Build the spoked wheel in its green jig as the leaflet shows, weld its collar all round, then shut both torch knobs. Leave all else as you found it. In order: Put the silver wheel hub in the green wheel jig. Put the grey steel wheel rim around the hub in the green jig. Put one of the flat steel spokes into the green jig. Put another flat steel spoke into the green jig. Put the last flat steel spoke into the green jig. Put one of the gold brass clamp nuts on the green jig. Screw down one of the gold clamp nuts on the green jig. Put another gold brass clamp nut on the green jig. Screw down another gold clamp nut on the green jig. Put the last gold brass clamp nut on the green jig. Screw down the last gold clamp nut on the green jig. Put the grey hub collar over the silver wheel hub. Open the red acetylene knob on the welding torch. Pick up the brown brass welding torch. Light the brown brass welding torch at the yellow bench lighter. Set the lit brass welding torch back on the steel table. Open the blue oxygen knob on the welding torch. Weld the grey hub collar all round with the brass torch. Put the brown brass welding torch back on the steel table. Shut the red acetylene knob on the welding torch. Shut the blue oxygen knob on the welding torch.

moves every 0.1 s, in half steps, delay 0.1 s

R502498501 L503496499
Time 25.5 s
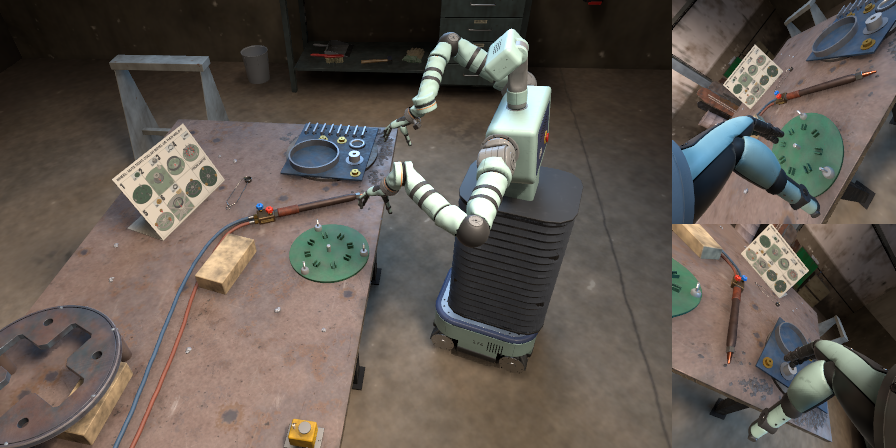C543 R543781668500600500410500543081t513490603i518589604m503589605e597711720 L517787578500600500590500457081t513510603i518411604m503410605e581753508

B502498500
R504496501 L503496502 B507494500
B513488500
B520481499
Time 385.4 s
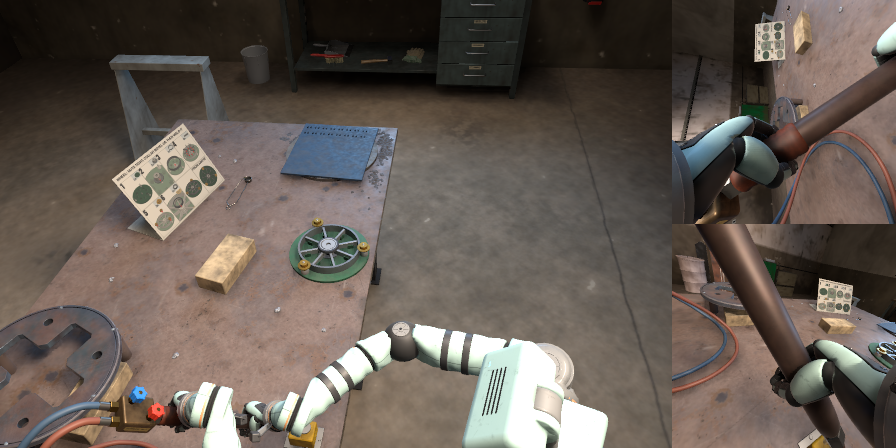C543 R429793387454585474452500588000t512537602i519540604m504534600e525751417 L403754373453585475548500412004t514468602i521447604m505456601e460745301

hold
hold
hold
R510506507 L513498509
R513518516 L516512516
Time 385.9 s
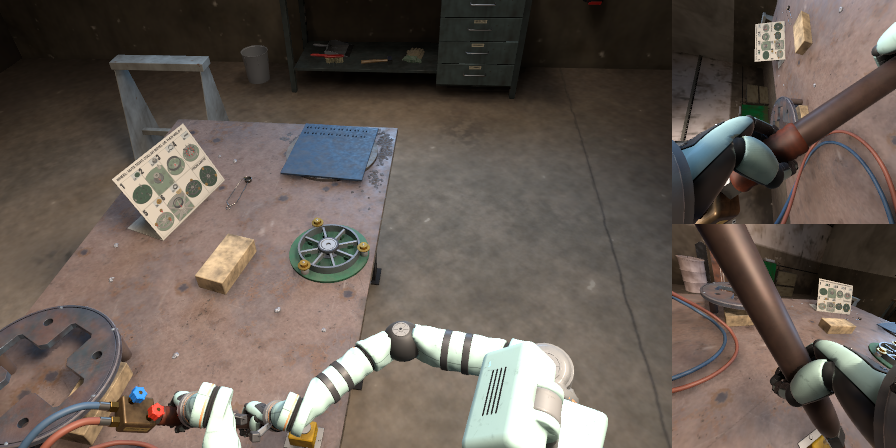C543 R430794388454585474452500588000t512537602i519540604m504534600e526751418 L403755374454585475548501412004t513468602i521447604m505456601e460746302

R514528522 L517520521
R514532522 L519524522
R515534517 L518526520
R513534513 L514528515
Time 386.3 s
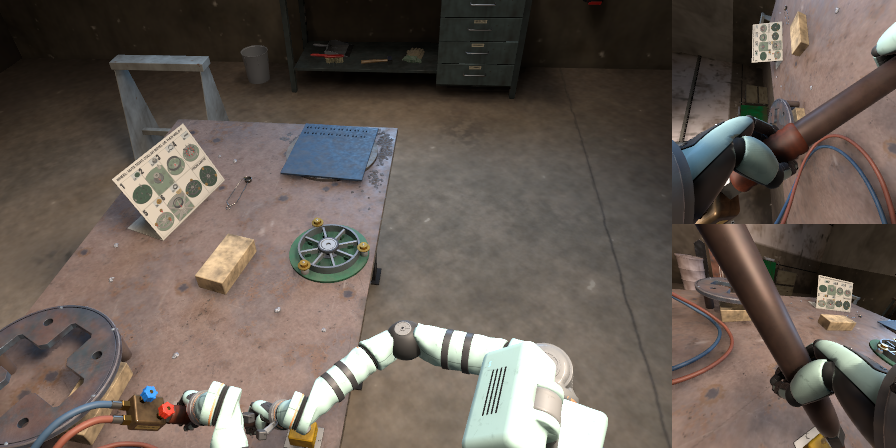C543 R432802393454585474452500588000t512537602i519540604m504534600e528756421 L405763378453585475548500412004t514468602i521447604m505456601e460750304

R509534508 L513528509
R506532502e500516490 L511526502
R507526500e498512489 L509520501
R507520500e498512489 L509514501
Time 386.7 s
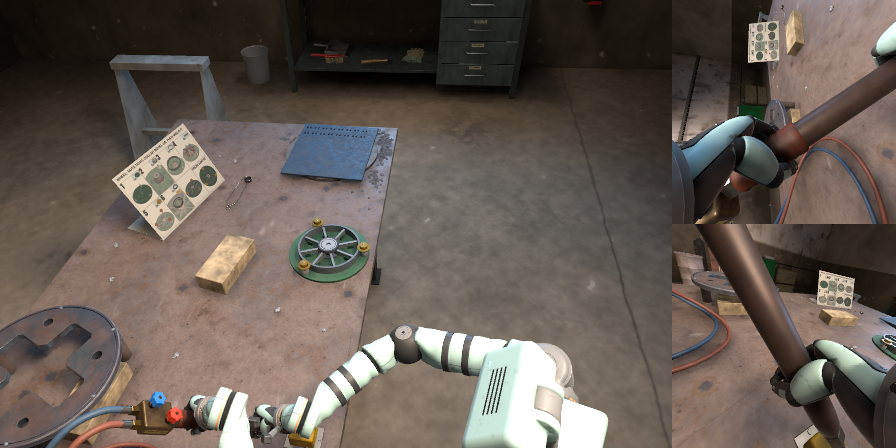C543 R432810394454585474452500588000t512537602i519540604m504534600e528760421 L405771379453585475548501412004t513468602i521447604m505456601e461754303

R506514499 L509508501
R506512499 L509504501
R504506501t496517492 L509496501
hold
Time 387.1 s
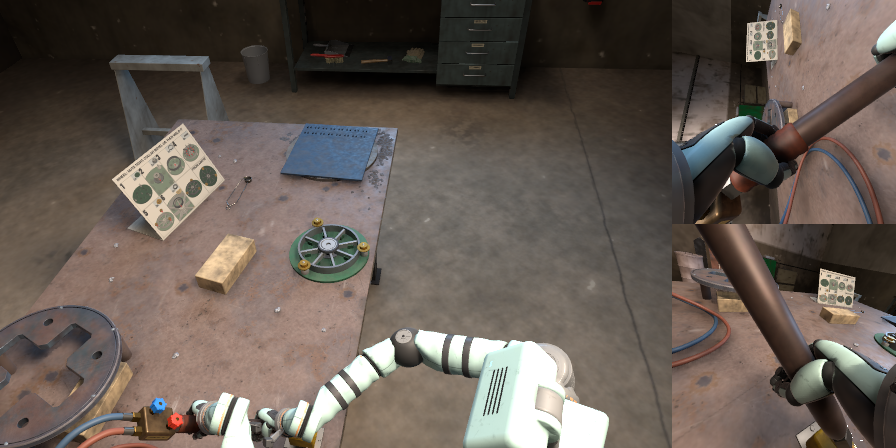C543 R432813394454585474451500587000t512538602i519540604m504535600e529761420 L405775379454585475548501412004t513468601i521447604m505455601e461756303

hold
R504496501m500495497 L509486504
R504484501 L509472504t501481491i497515495m500502500
R504468501 L511456502
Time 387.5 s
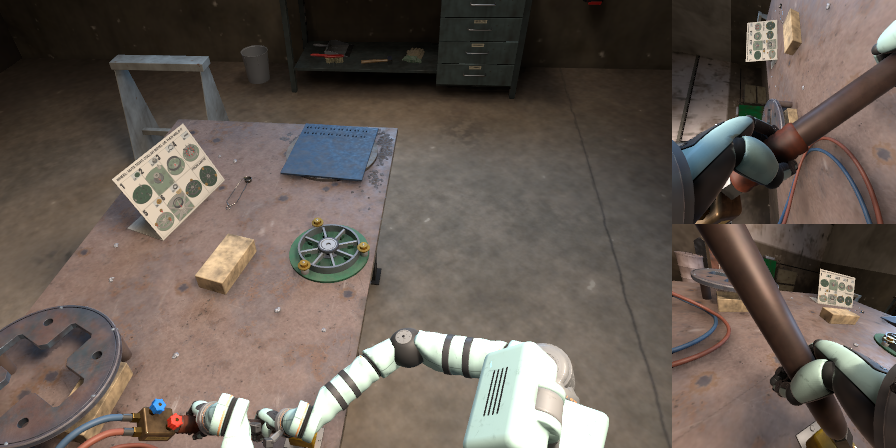C543 R432812394454585475451500587000t512538602i519540604m504535600e529761420 L405774379454585475548500412004t513468601i521447604m505455601e461756303

R504452501i496485491 L511442502
R504440498 L508430498
R506434499 L508426498
R506430499e495462504 L508422498
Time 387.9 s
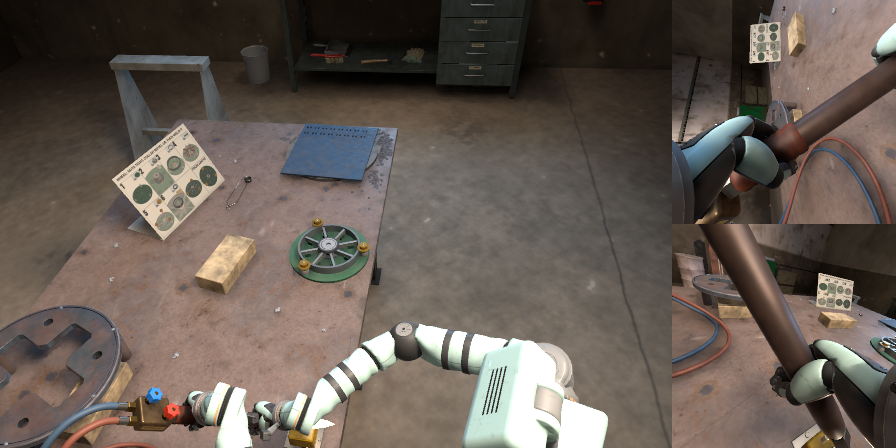C543 R432800394454585475452500587000t513538602i519540603m504535600e528756422 L405760379454585475548500412004t513468601i520447604m505455602e461749305

R506430499 L509422501
R506432502i496485492 L509426501
R506440502 L509434501
R506448499 L507442500
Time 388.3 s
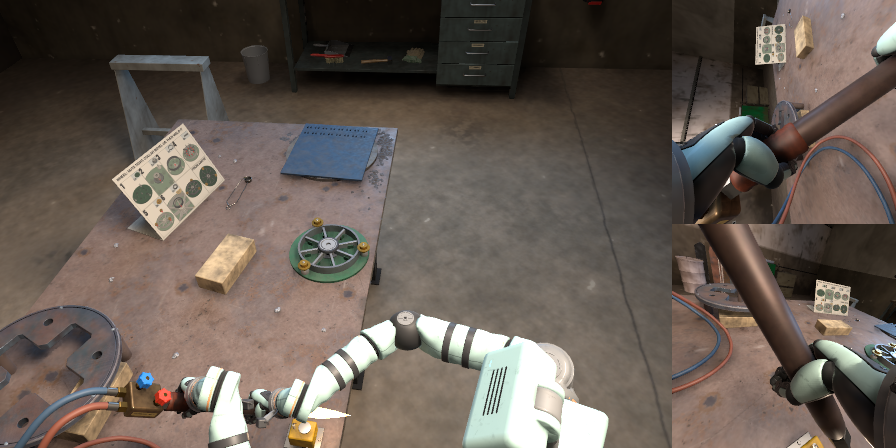C543 R432787394454585475452500587000t513538602i519540604m504535600e528748424 L405748379454585475548500412004t513468601i520447604m505455602e461742308

R506458499 L508450498
R504466501i495484491 L510458500
R504478501 L509472501
L509482501
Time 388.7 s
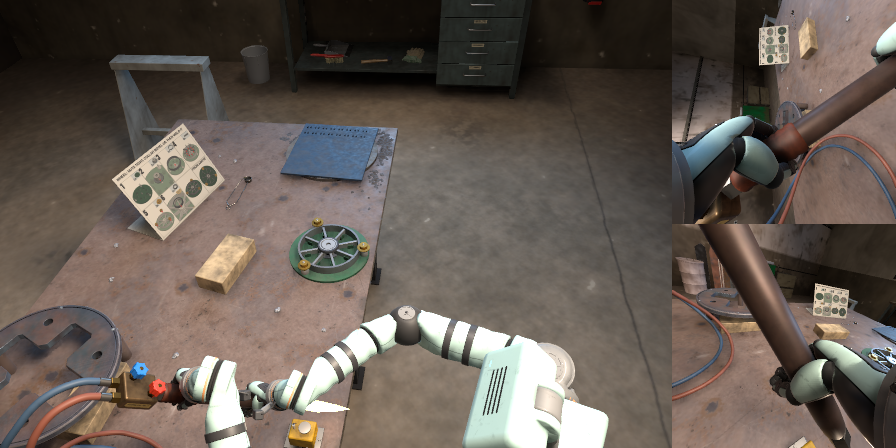C543 R432781394454585475452500587000t513538602i520540604m504535600e528745424 L405742379454585475548500412004t513468601i520447604m505455602e462738310

Ri495486492
hold
Ri495487493
hold
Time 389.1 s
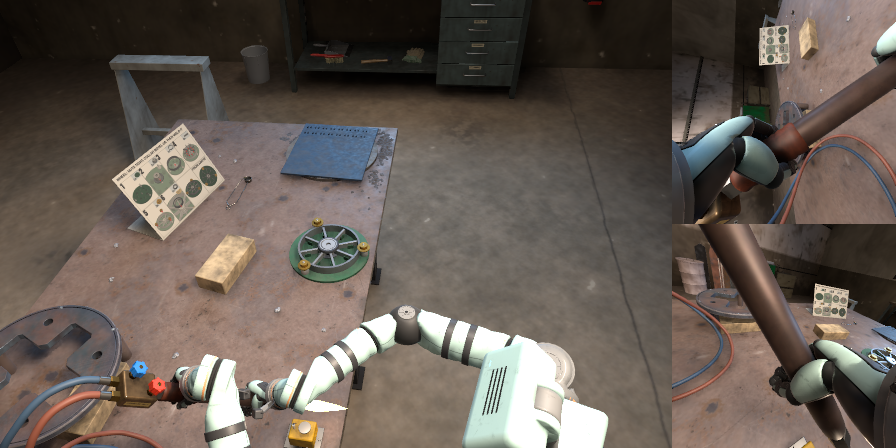C543 R432781394454585475452500587000t513538602i520539604m504535600e528745424 L405742379454585475548500412004t513468601i520447604m505455602e462738310

R508494498 Lm500503498
R508492498
hold
hold
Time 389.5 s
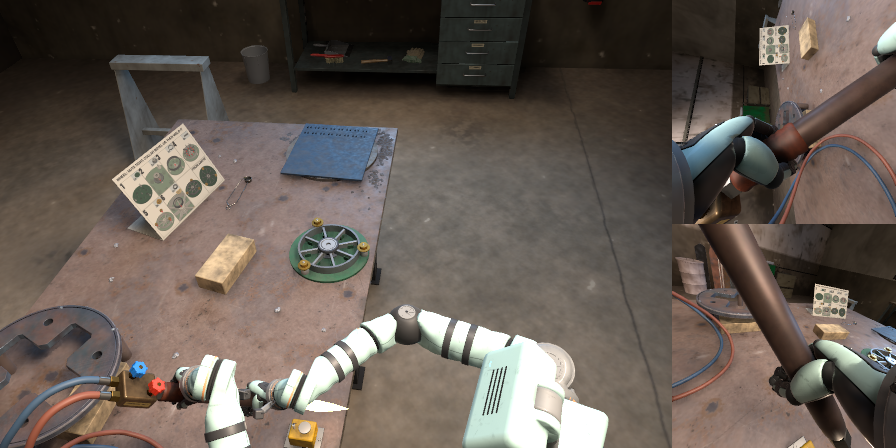C543 R432781394454585475452500588000t513538602i520539604m504535600e528745424 L405742379454585475548500412004t513468601i520447604m505455601e462738310

hold
hold
R513504492502502497500 L511506488502500494500
R520516485504502493500 L512526475504500491500
R525524478508498491500 L510542463505498489500
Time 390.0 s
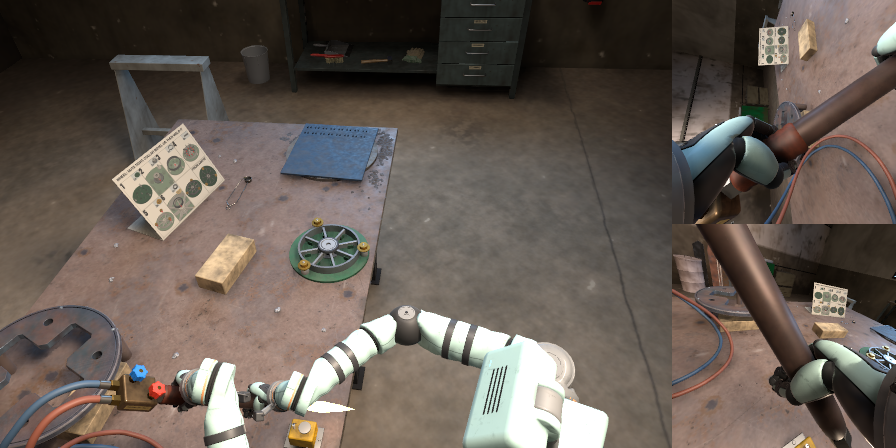C543 R435785392457587476452500588000t513538602i520539604m504535600e528745423 L406748376457587477548500412004t513467601i520447604m505455601e461741306

R530528474508496488500 L510552456506498487500
R532530471509496487500e491504484 L512558455507496486500
R532530471509496487500 L512558455507496486500
R531528473509496487500 L513558456506498485500
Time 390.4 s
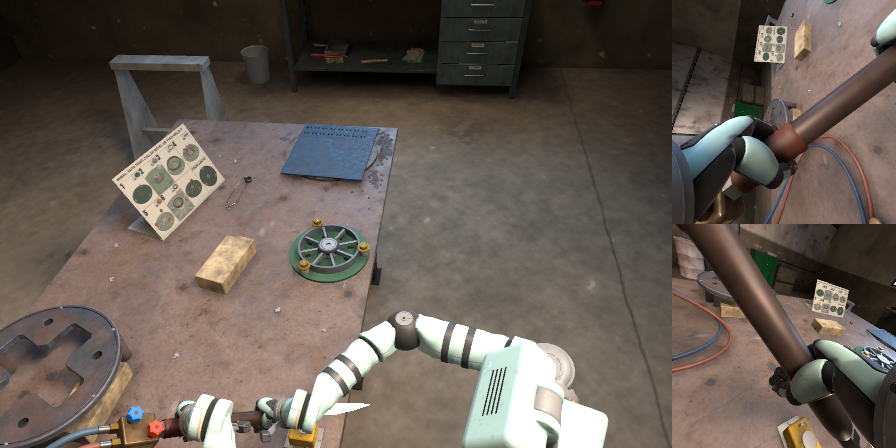C543 R440792386465592480450500587000t513538602i520539604m504535600e526747421 L407762367466592481550501413004t513467601i520447604m505455601e459752294

R530526474507496486500 L514554459505496486500
R527524475506498487500 L514546466505496489500
R521518480506498492500 L514534473504498491500
R514508490505498496500 L510514485
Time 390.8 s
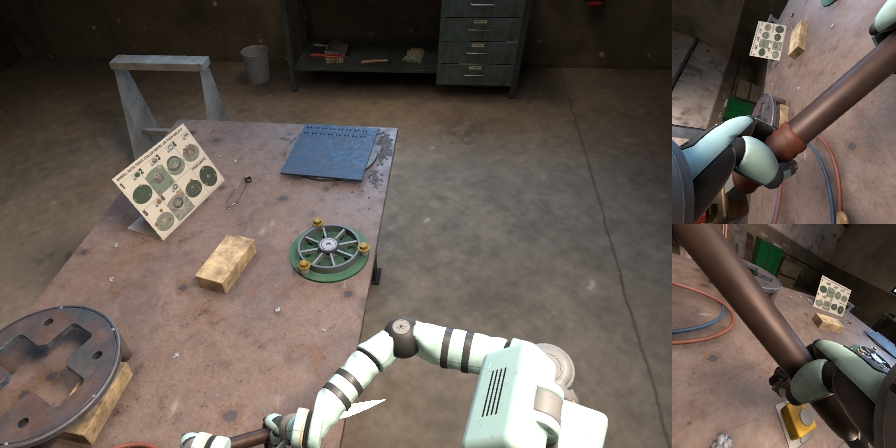C543 R445798381474595484449500586000t513538602i520539604m504535600e525749417 L409775359474595485552500414004t513467601i520447604m505455602e460760284

hold
hold
hold
hold
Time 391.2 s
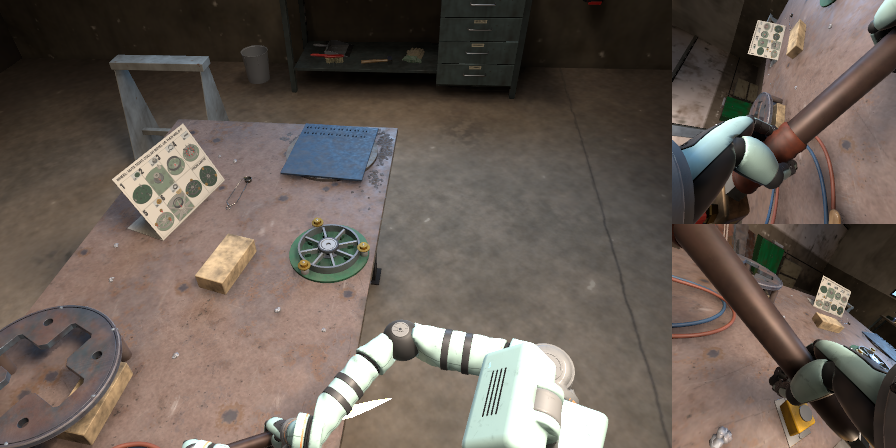C543 R445799381474595485449500586000t513538602i520539604m504535600e525749417 L409776359475596485552500415004t513467601i520447604m505455602e460760283

hold
hold
B501499500
Lt501482492 B503497499
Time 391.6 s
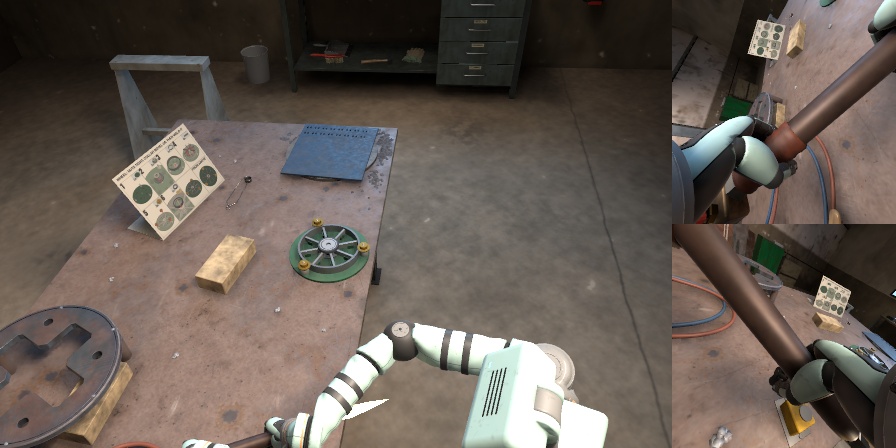C543 R445799381474596485449500586000t513538602i520539604m504535600e525749417 L409776359475596485552500415004t513467601i520447604m505455602e460760283

B506493498
B509489497
B512486496
B516482495
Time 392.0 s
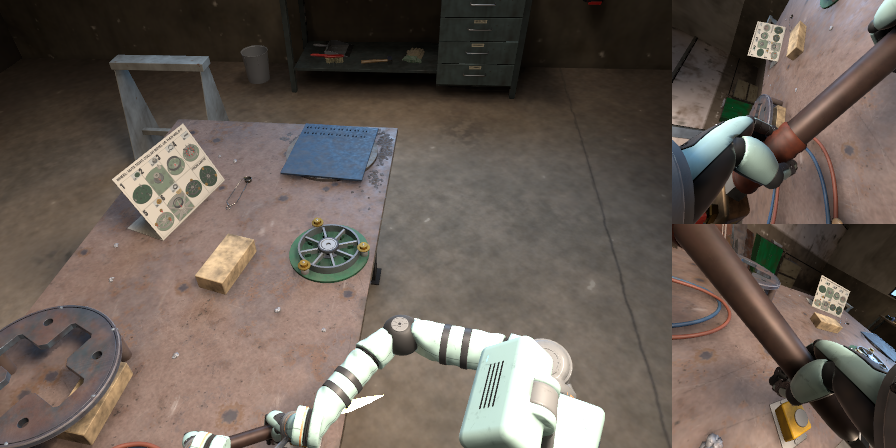C543 R444799388474596485449500586000t513538602i520539604m504535600e525749423 L408776366475596485551500414004t513467601i520447604m505455602e459760291

B519478494
Rt497517492i495486492 B522475494
B524472493
B527468491
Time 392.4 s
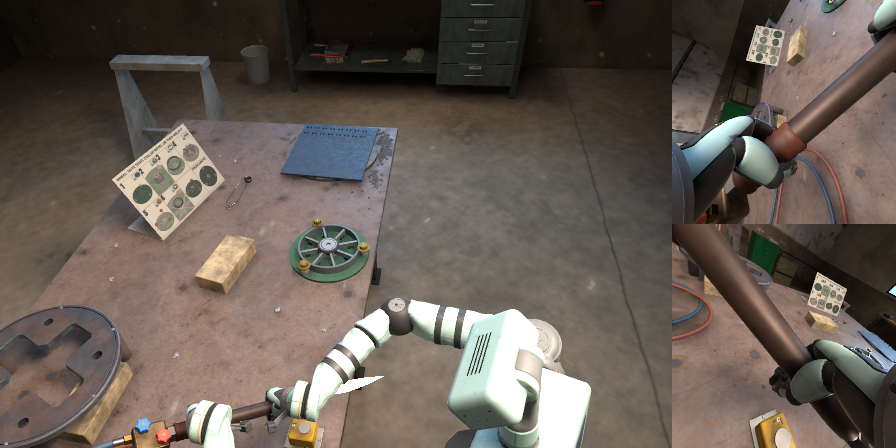C543 R443799405474596486451500587000t513538602i519540604m504535600e524749439 L406776384475596486549500413004t513467601i520447604m505455602e456760307

Ri495484491 B530465490
B532463490
B534460490
B537457489
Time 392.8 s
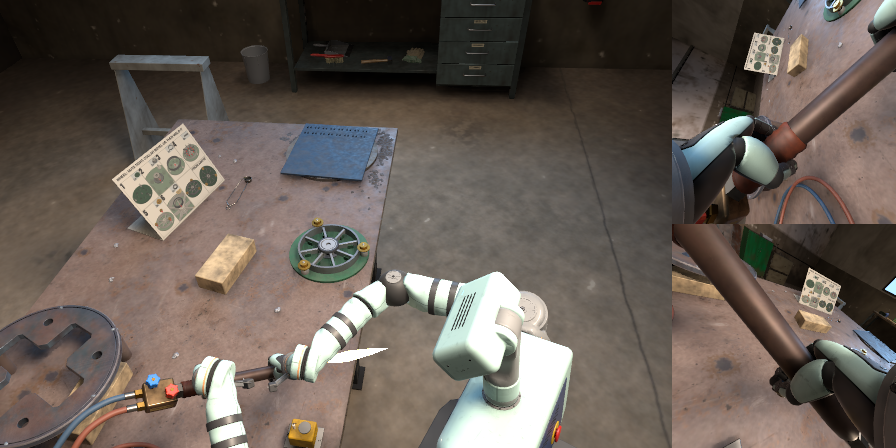C543 R442799431474596487454500589000t513538602i519540604m504535600e524749462 L405776411474596486547500412004t513467601i520447604m505455602e452760333

B538455488
B540453487
B542452487
B543450487
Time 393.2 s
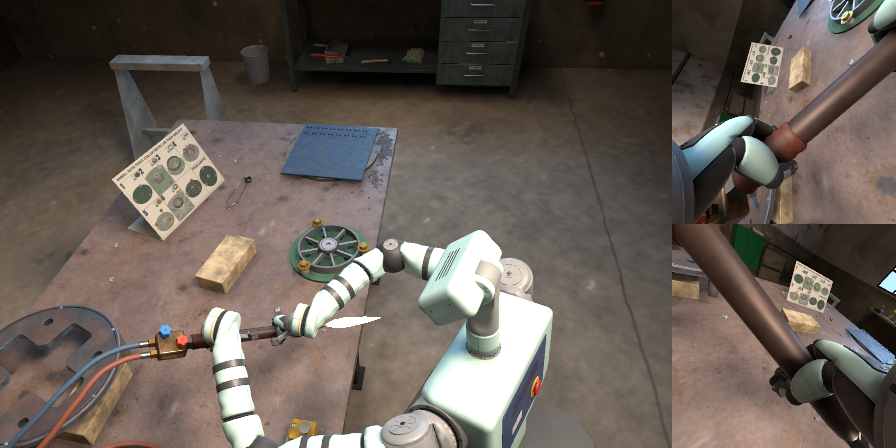C543 R442799463473596488457500590000t513538602i519540604m504535600e525749491 L404775445474596487543500410004t513467601i520447604m505455602e448760365

B544448486
L506488499500500500500 B545446486
L507488500 B546446486
B547445485
